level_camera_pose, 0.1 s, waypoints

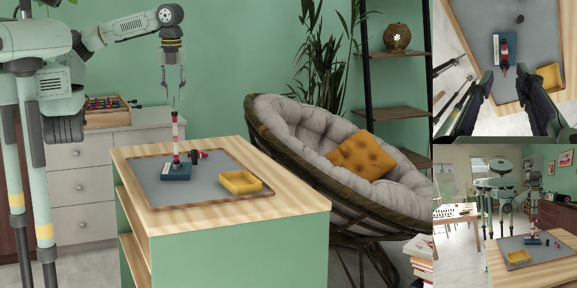R -143 336 1788, 0 100 0, 100 0 -2, 37. Base. Camera 615, -1 27 96, 100 2 0
R464584697500600500600500498037 B500500500

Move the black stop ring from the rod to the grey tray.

R464595697500600500600500497037 B500501500
